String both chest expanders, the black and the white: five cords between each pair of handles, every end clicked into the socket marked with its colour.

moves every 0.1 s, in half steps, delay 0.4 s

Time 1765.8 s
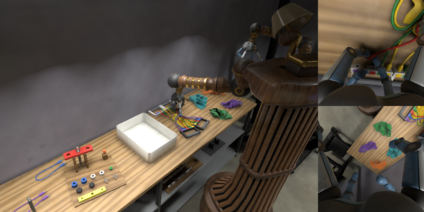C532 R694654693500600500431500572163t500352655i580500679m500535632r420500679e796605678 L558782693499600500516500401163t500648655i518500676m500466632r480500678e537663602

Li496500501
Li498500501
hold
hold
L502496498500510500500
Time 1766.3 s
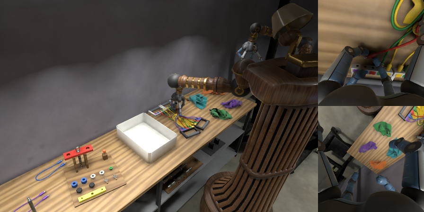C532 R694654693500600500431500572163t500352655i580500679m500535632r420500679e796605678 L558782693499600500516500401163t500648655i521500677m500466632r479500679e537663602

L501494496500518500500
L499494494500526500500
L499496492500534500500e503498506
L499496492500536500500e503498508
L499498494500534500500e503500506
L499502496500522500500
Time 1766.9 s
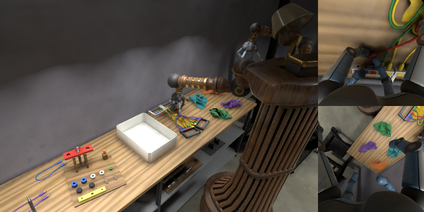C532 R694654693500600500431500572163t500352655i580500679m500535632r420500679e796605678 L558781692499600500509500400163t500648655i520500679m500466632r480500679e537663602

L500504498500510500500
hold
L502500498
hold
Lr501500500
